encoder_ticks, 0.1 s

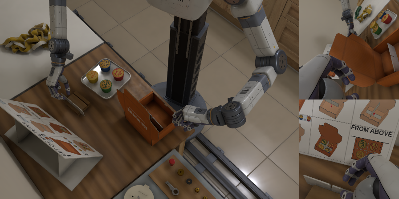R joints 22 62 -66 87 14 -8 94, 490 -324 849, 11 49 -86, 98 -21 0, 16, tips 15 32 124, 23 64 125, 6 63 125, -10 40 66, -21 39 60. L joints -2 37 1 105 90 -75 -92, 444 235 999, 35 -30 -89, 6 95 -30, 24, tips 15 -27 125, 24 -66 125, 6 -66 125, -10 -40 66, -22 -39 60. Torso joints 876. Base. Camera 1037 437 2164, -46 -27 -85, -50 87 0
2296,2752,1296,3042,2205,1954,3119,16,15,32,124,23,64,125,6,63,125,-10,40,66,-21,39,60,2024,2467,2055,3242,3076,1198,1007,24,15,-27,125,24,-66,125,6,-66,125,-10,-40,66,-22,-39,60,876,0,0,2048

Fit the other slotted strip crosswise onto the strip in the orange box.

2279,2711,1314,3006,2186,1956,3111,16,15,31,125,24,63,125,6,62,125,-11,40,66,-21,39,60,2024,2467,2056,3243,3076,1199,1007,24,15,-28,124,24,-67,125,6,-66,125,-10,-40,65,-21,-39,60,877,0,0,2048
